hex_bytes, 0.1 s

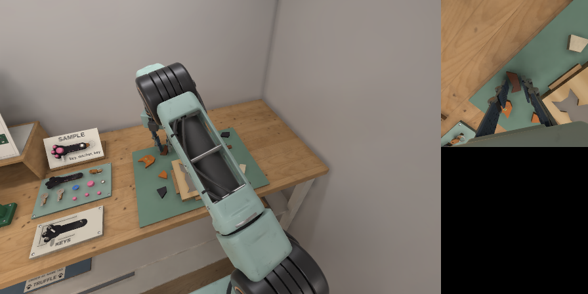R -240 619 623, 0 100 0, 99 0 -12, 34. Base. Camera 654, 0 71 71, 100 0 0

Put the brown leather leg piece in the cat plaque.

800800800800800800E1A800800800
